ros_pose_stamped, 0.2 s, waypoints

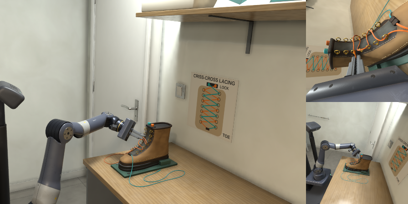R 584 38 138, 55 -78 -29, -53 -6 -85, 3. Base. Camera -205 -1167 642, 56 80 -21, 83 -56 6
pose: {position: {x: 0.5843, y: 0.0376, z: 0.1378}, orientation: {x: -0.421, y: 0.684, z: -0.595, w: 0.038}}
gripper: {position: 0.0034}
base: {forward: 0.0000, left: 0.0000, turn_left: 0.000}

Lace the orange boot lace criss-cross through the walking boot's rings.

pose: {position: {x: 0.5763, y: 0.0496, z: 0.1208}, orientation: {x: -0.499, y: 0.638, z: -0.585, w: -0.041}}
gripper: {position: 0.0003}
base: {forward: -0.0001, left: -0.0001, turn_left: 0.001}
